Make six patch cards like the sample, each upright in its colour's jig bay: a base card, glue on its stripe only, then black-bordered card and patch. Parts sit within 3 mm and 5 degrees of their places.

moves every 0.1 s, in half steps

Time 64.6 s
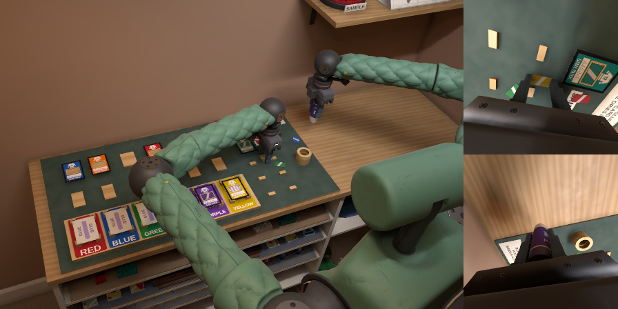C544 R592763585500600500539500408029e707693533 L547788549500600500457500590037e461722456

hold
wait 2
L499490497
L499480497500502500500
L498462495500510500500
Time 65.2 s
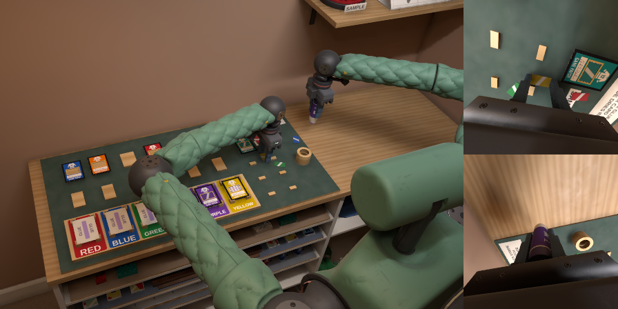C544 R592763585500600500539500408029e707693533 L547786549500600500458500591037e461721456

L496450490500522500500
L491450481502530501500
L486462472502534501500
L480476465500538500500
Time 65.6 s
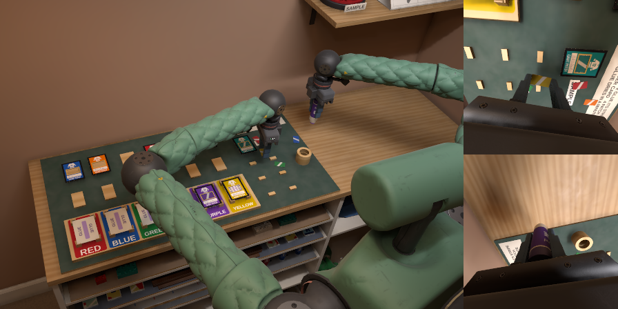C544 R592762585500600500539500408029e707693533 L544777544500600501481499598037e457716454

L477488462498538499500
L473494461500538500500
L474496459500538500500
L477498458500536500500
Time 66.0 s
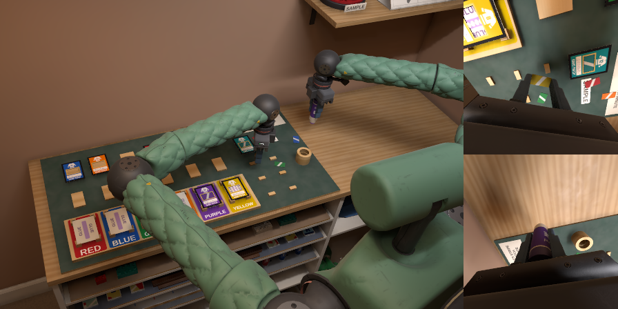C544 R592763585500600500539500408029e707693533 L539776536500600501510500600037e450715448

L478498458500536500500
L476496459500538500500
L473496461498538499500
L476498459498536499500
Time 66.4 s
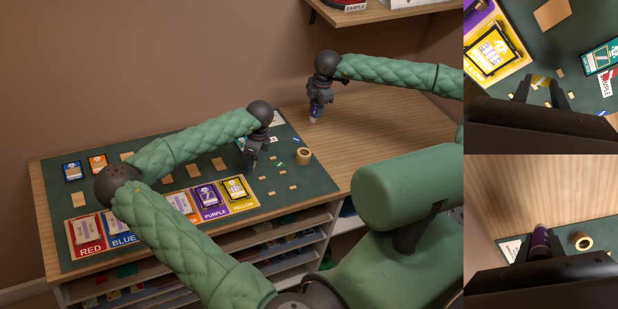C544 R592763585500600500539500408029e707693533 L533776528500600500537500593037e443714441

L476498459500536500500
L476498459500536500500
L476498459500538500500
L476498459500538500500
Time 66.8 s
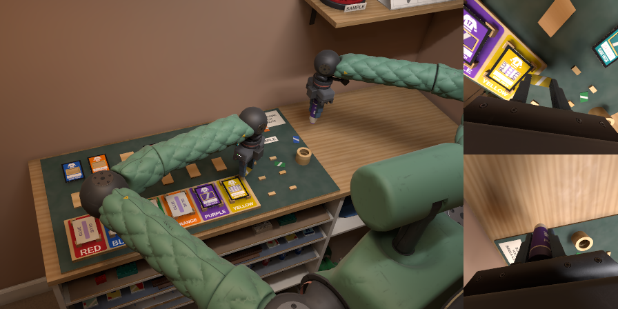C544 R592763585500600500539500408029e707693533 L528776519500600501562499578037e436714434

L476496459500538500500
L476496459499536502500
L476498459499536502500
L476502459500538500500
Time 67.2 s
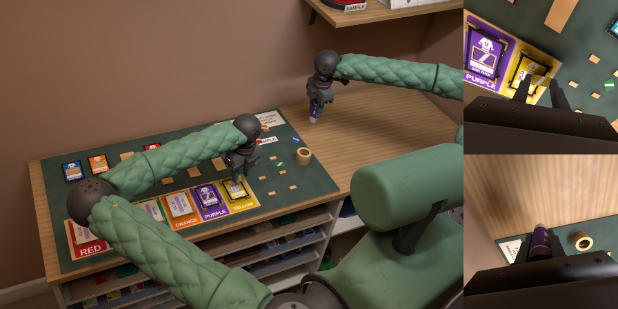C544 R592763585500600500539500408029e707693533 L523776512500600500579500561037e430713427

L478508460500536500500
L484514471500530500500
L492516484500524500500
L495514491498512499500
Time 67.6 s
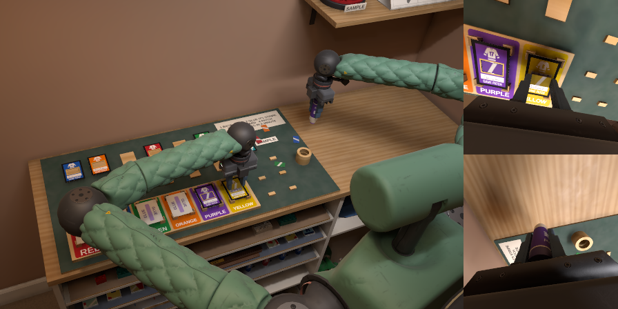C544 R592763585500600500539500408029e707694533 L520780506500600500592500540037e427715421

L497508497500504500500
hold
L502498496500500500500
L502496496
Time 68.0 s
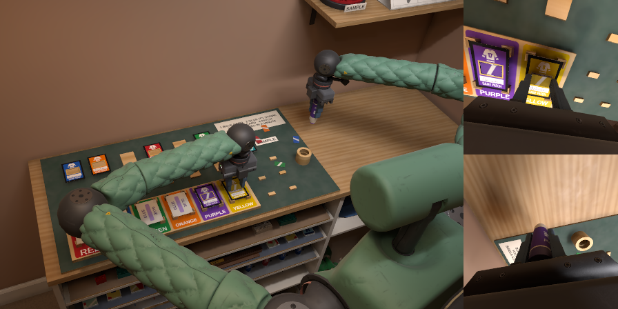C544 R592763585500600500539500408029e707694533 L520781506500600500592500539037e427716421

hold
hold
L499500497
L499502497
L499502497
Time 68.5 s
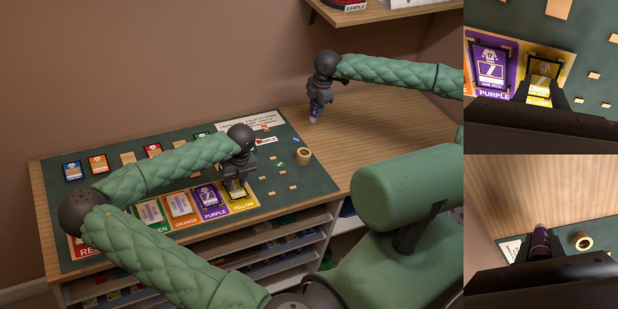C544 R592763585500600500539500408029e707694533 L520781506500600500592500539037e427716421

L501500498500500500507
hold
hold
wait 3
L499494497
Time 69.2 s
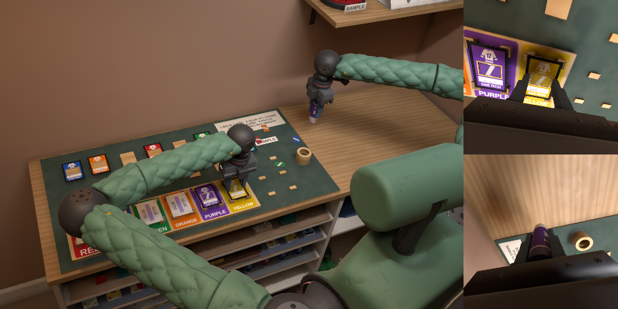C544 R592763585500600500539500408029e707694533 L520782506500600500592500539044e427716421

L499490497500500500485
hold
hold
hold
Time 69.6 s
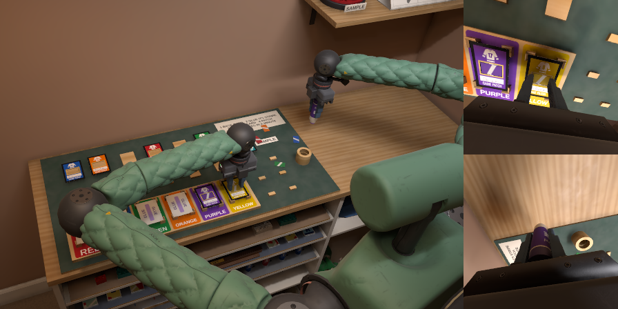C544 R592763585500600500539500408029e707694533 L520781506500600500592500539029e427716421

hold
L499500497
L499502497
L499504497
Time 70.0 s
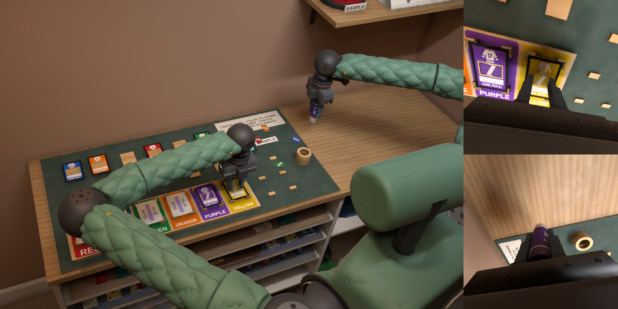C544 R592763585500600500539500408029e707694533 L520781506500600500592500539029e427716421

L501504498
hold
hold
L502490496
L497480501
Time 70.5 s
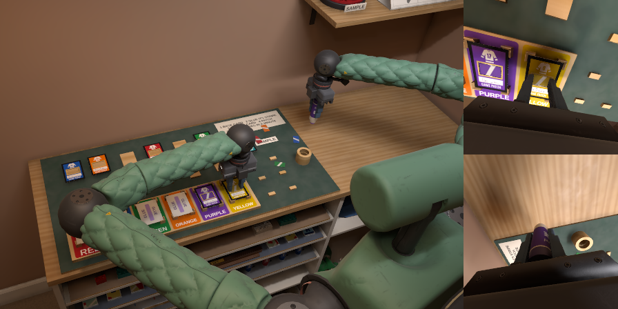C544 R592763585500600500539500408029e707694533 L520781506500600500592500539029e427716421

L487470527
L475468555502500501540e516486524
L466478575502500501540e520488530
L460490585500500500540
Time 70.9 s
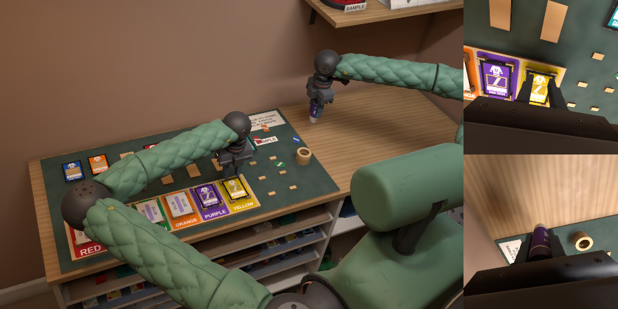C544 R592762585500600500539500408029e707694533 L515776516500600500592500539031e429712424

L459496591500500500540
L459494591502500501521
L460496590
L458496589
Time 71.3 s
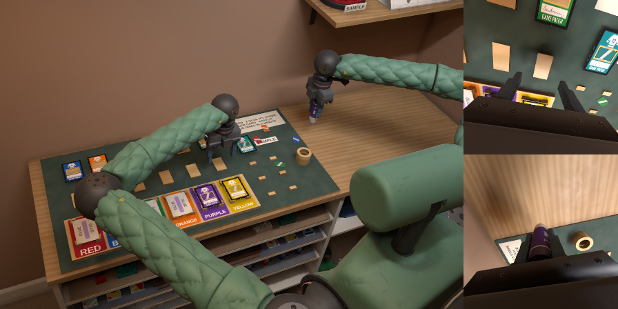C544 R592763585500600500539500408029e707694533 L506776537500600500592500539074e435713432

L458496589
L460498590
L460500590
L462504586
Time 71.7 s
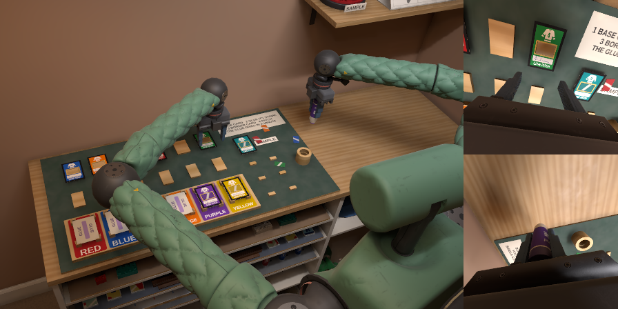C544 R592763585500600500539500408029e707694533 L497776557500600500592500539074e443713442

L470520561
L483532534
L492522514
L499504502
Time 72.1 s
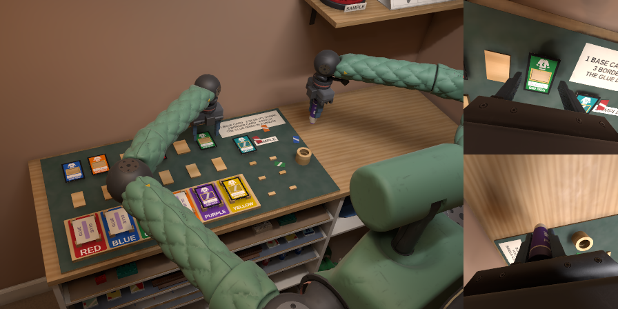C544 R592763585500600500539500408029e707694533 L493782567500600500592500539074e449716447

L499496497
hold
L499500497
L499510497
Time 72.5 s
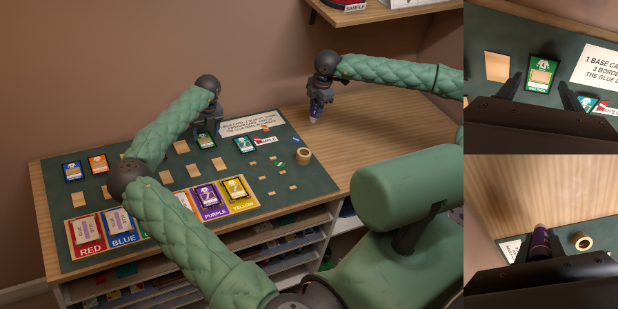C544 R592763585500600500539500408029e707694532 L493782567500600500592500539074e449716447

L499518497
L499518497
L499514497
L500508496
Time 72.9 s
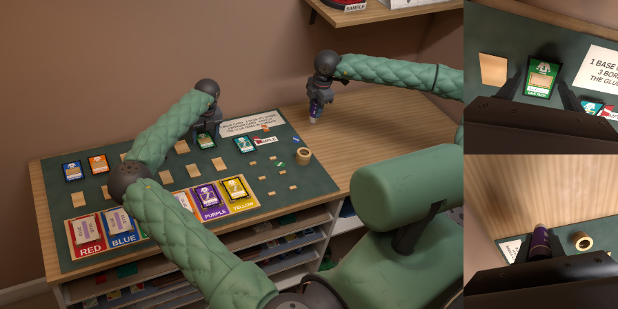C544 R592763585500600500539500408029e707694532 L492786567500600500592500539074e449718447

hold
hold
L501498498498500499488
hold
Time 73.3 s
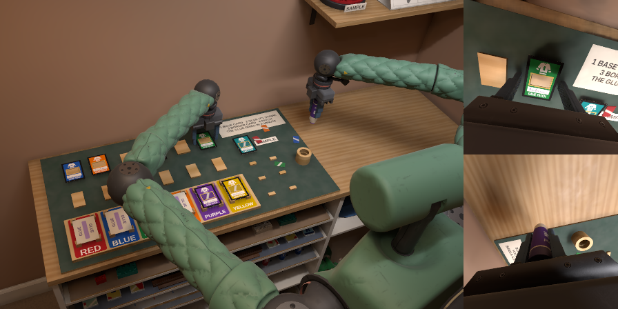C544 R592763585500600500539500408029e707694532 L493787567500600500592500539068e449719447

hold
L499496497
hold
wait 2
R477496477 L499488497
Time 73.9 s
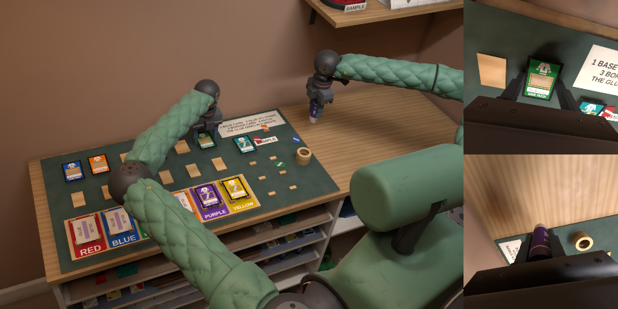C544 R592763584500600500539500408029e707694532 L493787567500600499592500539063e450719447

R451496456 L498474495
R430496440 L487448486
R420496432498500499500e437488532 L470432474
R417496428e428482532 L443448454
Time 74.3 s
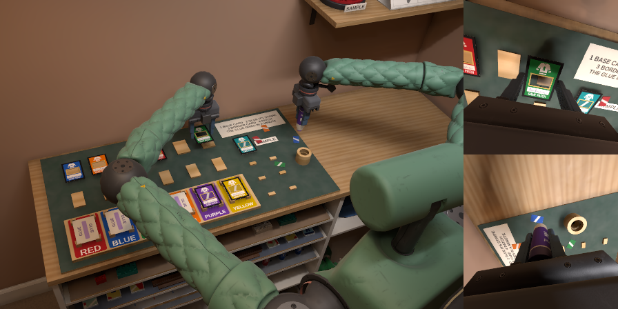C544 R576763572501600499539499408029e699692537 L488776563500600500592500539063e446714444

R417494428e428484531 L422478439
R417496430e422486530 L411496432
R417498430e420488529 L413496433
R419498429e417492528 L416498432
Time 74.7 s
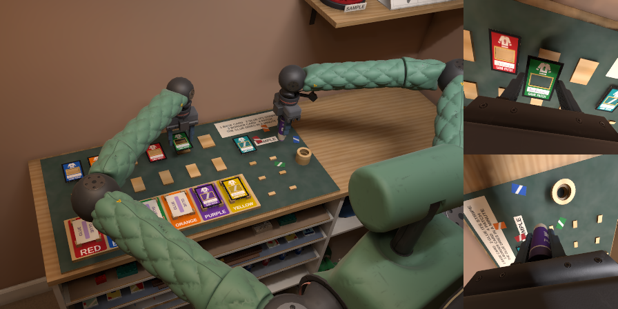C544 R558763557501600499539499408029e684688542 L469775549500600500592500539063e433713430

R417498428497500501500e409490527 L412496430500500500500
R417496428 L412496430
R417496428 L412496430
R417496428 L414498431e464502435
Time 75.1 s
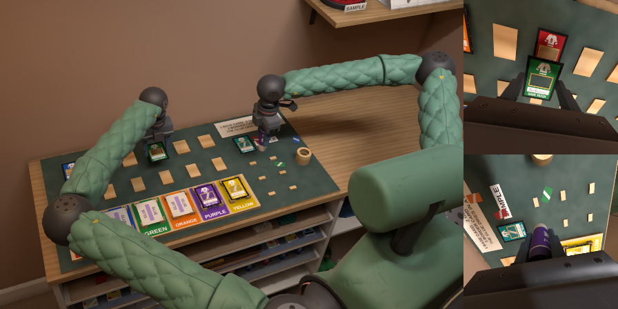C544 R542763543501600498539498408029e667685547 L453775536500600500592500539063e422712413

R417498428498500499500e398490516 L414498431e469500439
R418498431e395492512 L413496433
R418498431e392498509 L413496433
R417498428e394500505 L414496431
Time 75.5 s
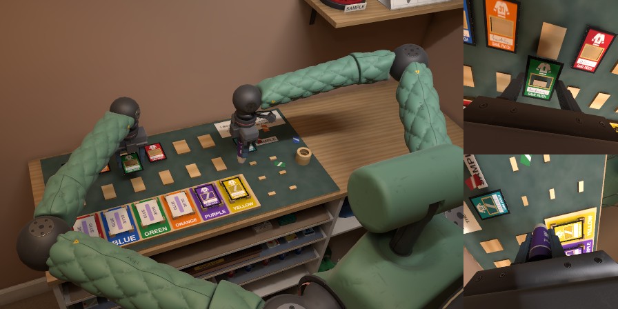C544 R522763527501600498539497408029e646682549 L431775520500600500592500539063e414711396

R419496429e393500501 L416496432
R419498429e389504497 L414496431
R420498432e395502493 L415498434
R420498432497500501500e393504487 L415498434
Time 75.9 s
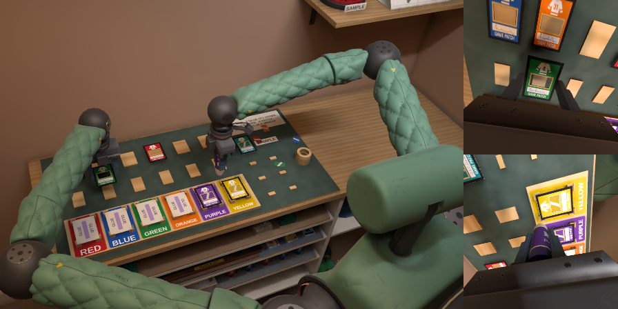C544 R503763511501600497539497408029e624680548 L412775505500600500592500539063e408711380

R418496431 L419496435
R420498432 L430494444
R420498432 L445496455
R420498432500500500500 L470496474
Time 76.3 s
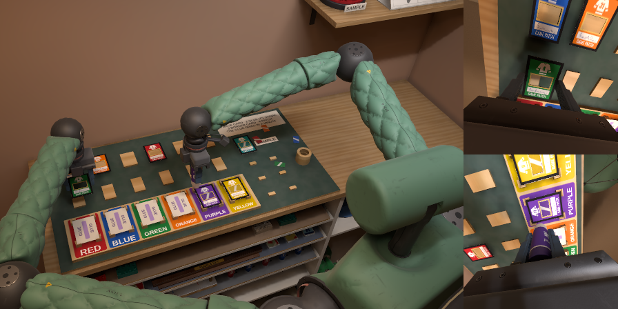C544 R485763496502600497539496408029e603680544 L397775494500600500592500539063e406712368

R420496432e395510467
R422498432497500501500e400512464
R423498431e400514460
R421498430
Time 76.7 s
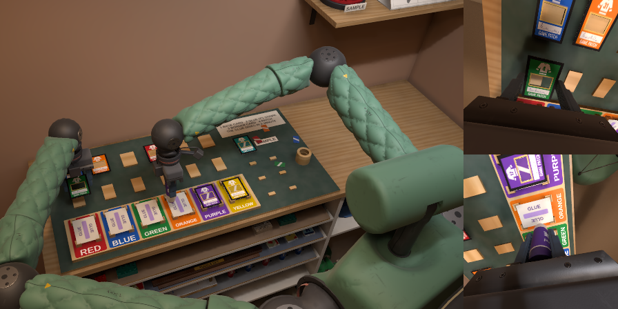C544 R467764481502600495539495408029e582680536 L397775494500600500592500539063e406711367

R424500433
R441514449500500500500
R462524467
R485518485
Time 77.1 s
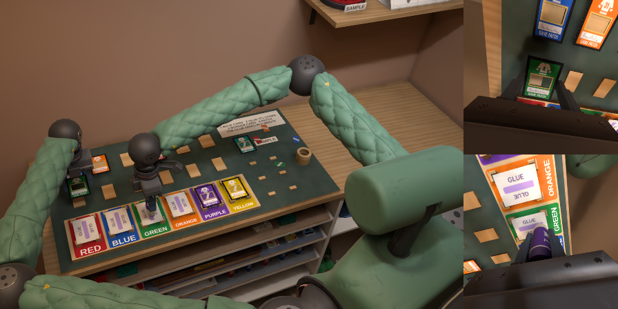C544 R455768471503600495539495408029e566683529 L397775494500600500592500539063e406711367

hold
hold
hold
hold
